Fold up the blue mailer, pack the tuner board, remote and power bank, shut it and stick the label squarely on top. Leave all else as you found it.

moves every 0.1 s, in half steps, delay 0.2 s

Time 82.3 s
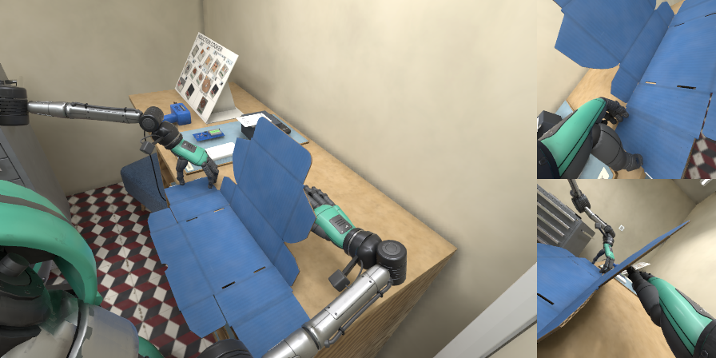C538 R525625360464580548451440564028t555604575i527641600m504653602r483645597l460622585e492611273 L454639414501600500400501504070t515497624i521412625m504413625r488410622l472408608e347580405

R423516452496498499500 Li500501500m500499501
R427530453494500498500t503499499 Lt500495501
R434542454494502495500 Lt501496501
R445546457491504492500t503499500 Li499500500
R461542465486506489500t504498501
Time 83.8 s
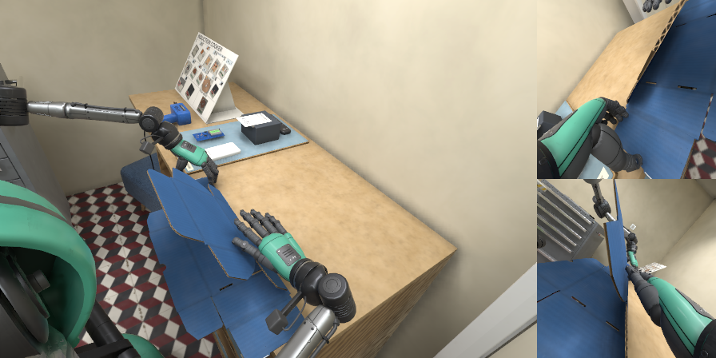C538 R505630347465582545450443565030t557603576i527641600m504653602r483645597l460622585e478618255 L454639414501600500400501504070t514497624i521412625m504412625r488410622l472408608e347580405

R573476550t501500500
R567488545t500500499
R559498538501504498500
R551508532500506497500t501500499
R545516527498508499500t498502499
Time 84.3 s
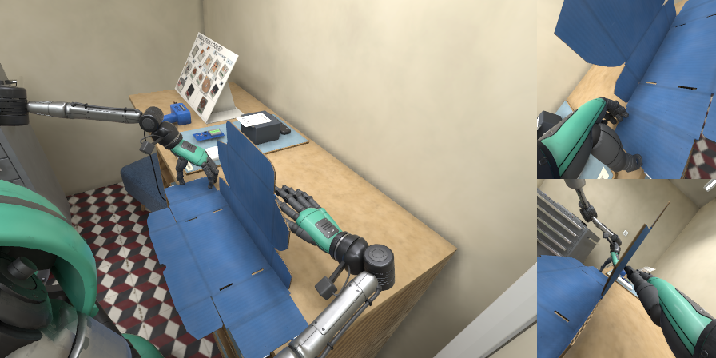C538 R522624358462580547451439563030t558602575i527641600m504653602r483645597l460622585e492611271 L454639414501600500400501504070t514497624i521412625m504412625r488410622l472408608e347580405

R544520526498510499500
R544522526498510499500t499501500
R545522524498510499500
R547518502498508499500t501500500
R552512462500506497500t499501500
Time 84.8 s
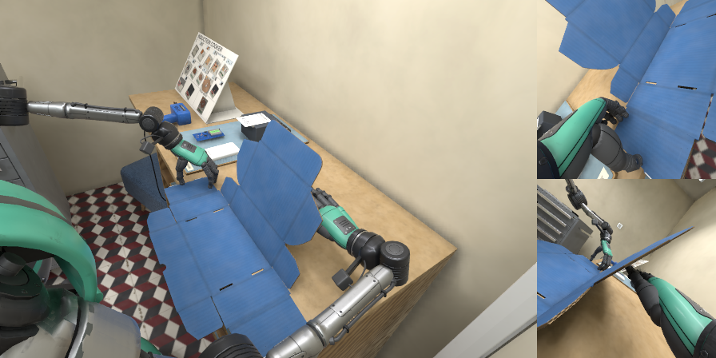C538 R534629364466580549455440567029t557603574i527641600m504653602r483645597l460622585e497606279 L454639414501600500400501504070t514497624i521412625m504412625r488410622l472408608e347580405

R557506430500504497500t499500500
R556504419498502499500t501500500
R558502420t498501500
R556502422t499501500
R545502439497502500500t501500500
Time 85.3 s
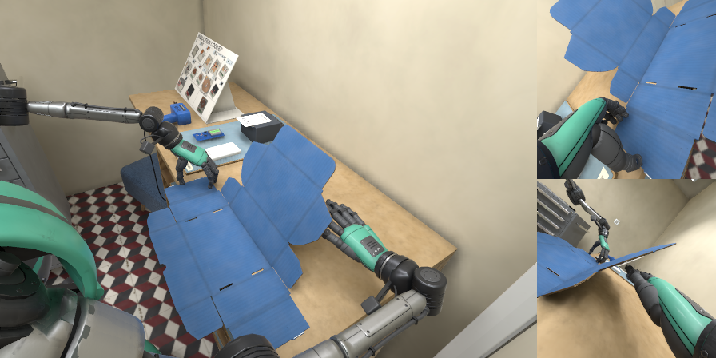C538 R547631349469581550457441568029t557604574i527641600m504653602r483645597l460622585e503601274 L454639414501600500400501504070t514497624i521412625m504412625r488410622l472408608e347580405

R523502469
R505502494498500499500t499500500
Rt497501500
Rt496501500
R499498492496504499500t499501500 L494516501
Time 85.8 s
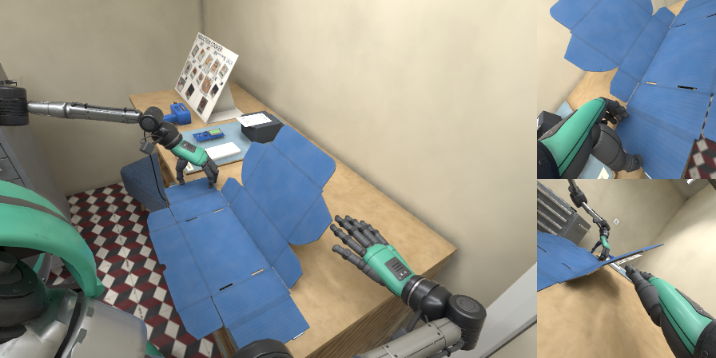C538 R553631340469581550457441569029t557604574i527641600m504653602r483645597l460622585e506598272 L454639414501600500400501504070t514497624i521412625m504412625r488410622l472408608e347580405

R496492473488508495500 L494500501499502502500e497490503
R490484458484512494500 L494480501502510501500
R487480450482514493500 L495458503503524500500
R486480447484516492500 L496442505504534498500t500501500i501499500m500499500
R488480449484516492500 L495440506504538498500m500499500
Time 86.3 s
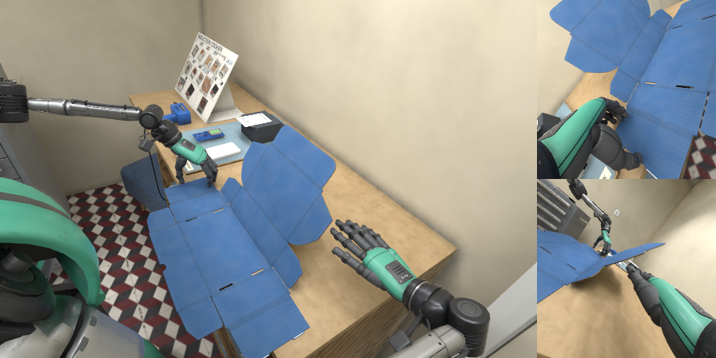C538 R552628333476587543460451577028t556604574i527641600m504653602r483645597l460622585e501603261 L453635414500600501401500511068t515495624i520412625m504411626r488410622l472408608e346577406

R488482451482514493500 L496440505504538498500
R488482451482514493500 L495440506504538498500
R487482450482514493500 L496440505504538498500
R487482450482514493500 L495442506504538498500
R491486461487512494500 L496454505504530498500
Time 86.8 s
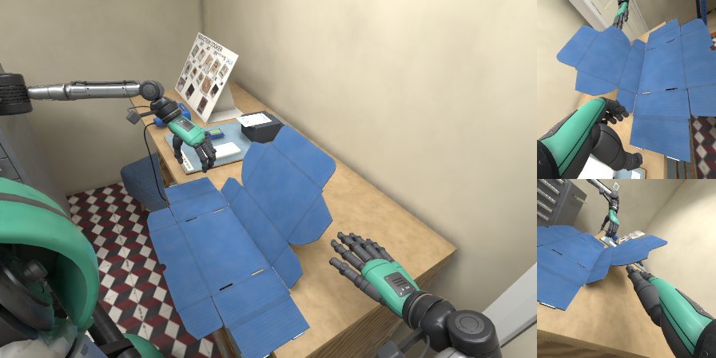C538 R549624319488594532469466589028t556604574i527641600m504653602r483645597l460622585e495604245 L452620416503600504410501544070t515496624i521411625m504411626r488410622l472408608e349573408

L497476503
R499500494 L500494500500504500500
L500502500
R500500500
hold
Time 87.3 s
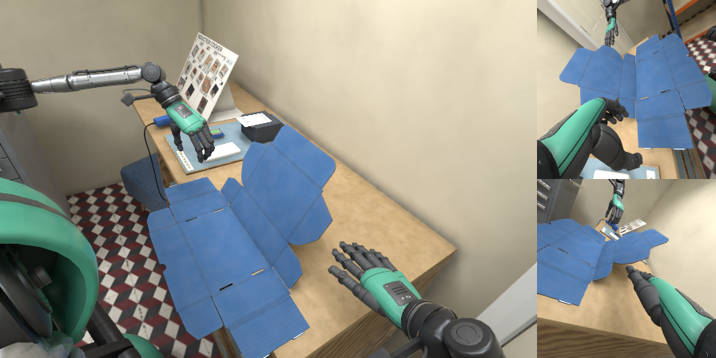C538 R548622314492596527473472592028t556604574i527641600m504653602r483645597l460622585e493604240 L452614417505600505417501556070t515496624i521411625m504411626r488410622l472408608e350572409

hold
R498498499
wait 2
R498500499
hold
B499500499
B494504492
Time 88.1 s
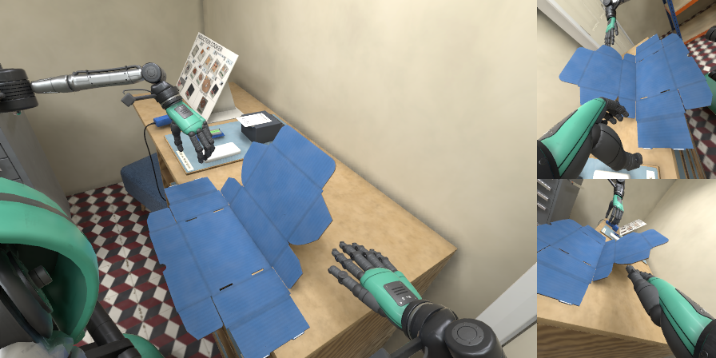C538 R548622314492596527473472592028t556604574i527641600m504653602r483645597l460622585e492604240 L452614417505600505417501555070t515496624i521411625m504411626r488410622l472408608e350572409

B483510479
B471518463
B461524450
B456529442
B453530439
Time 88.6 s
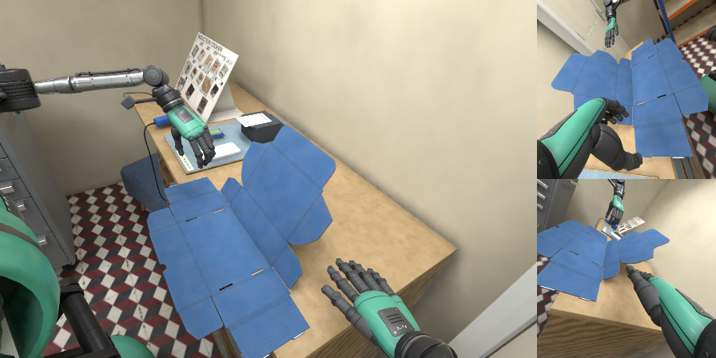C538 R538622296494596527482472594028t556604574i527641600m504653602r483645597l460622585e476604228 L452614408505600504422501563070t515496624i521411625m504411626r488410622l472408608e350572409

B454530440
B459526446
B467521456
B478514470
R507504501 B489507486
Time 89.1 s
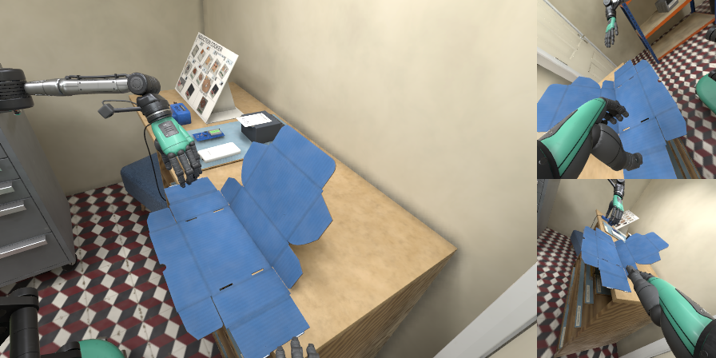C538 R509621262501596528500472596028t556604574i527641600m504653602r483645597l460622585e436604207 L447613388506600504436501577070t515496624i521411625m504411626r488410622l472408608e348572410

hold
hold
hold
hold
hold
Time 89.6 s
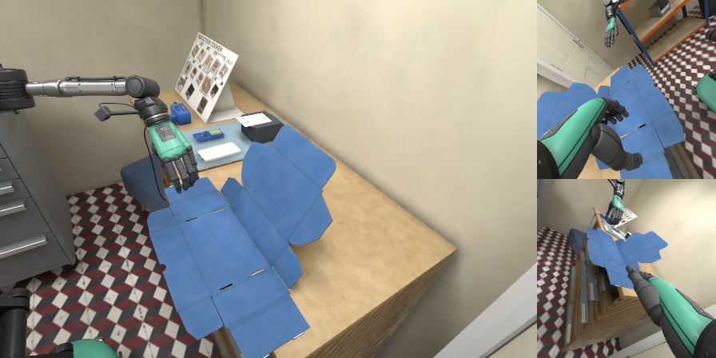C538 R507622259501596528503472596028t556604574i527641600m504653602r483645597l460622585e431604206 L447614386506600503438501578070t515496624i521411625m504411626r488410622l472408608e348572410

hold
hold
hold
R468520526503504500500 L533524485504500495500
R434538552506508499500 L565546471506502489500
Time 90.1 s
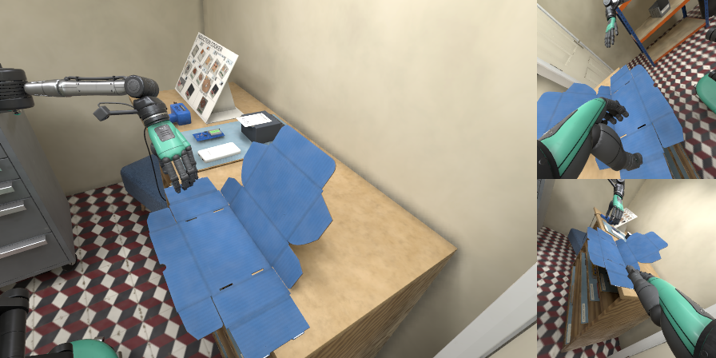C538 R506622259501596528503472596028t556604574i527641600m504653602r483645597l460622585e431604206 L447614386506600503438501578070t515496624i521411625m504411626r488410622l472408608e348572410

R413550565506510499500 L583562462509504486500
R414546564506510499500 L585562463510502485500
R411546561506510499500 L583562462511502486500
R411544558506512499500 L582560464510502485500
R407544556507512501500 L574556467509502486500
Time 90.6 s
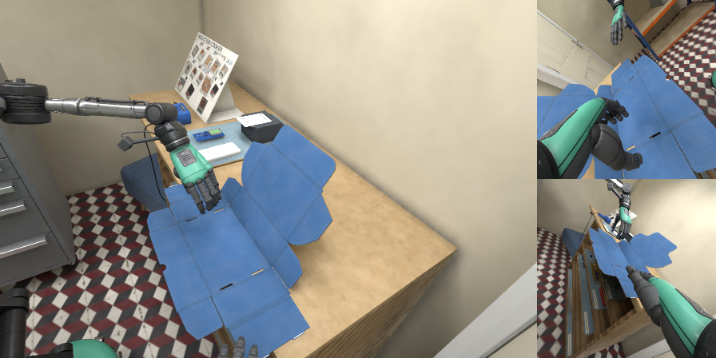C538 R487633274504595531510468594028t556604574i527641600m504653602r483645597l460622585e410614208 L466628378516598510440501580070t515496624i521411625m504411626r488410622l472408608e363580404

R406542555507512501500 L560552471506502489500
R404542553506512499500 L535540482505500494500
R406540555507512498500 L514528493
R406540555507512498500e404480507 L502516501e500500500
R406540557506512499500e422468488 L499518502
